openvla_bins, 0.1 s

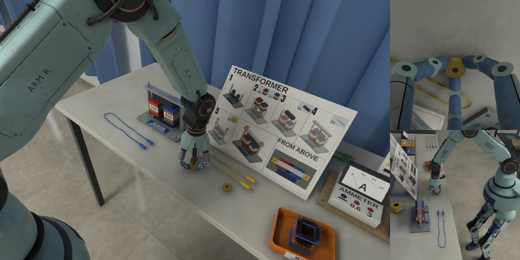R -4 116 809, -5 77 64, -84 -38 39, 23, tips 0 -19 146, 17 11 146, -17 10 146. Base. Camera 1423, 5 -77 -63

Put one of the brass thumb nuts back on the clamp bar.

126 118 124 129 118 120 15 128 129 127 128 128 128 128 128 128 128 128 128
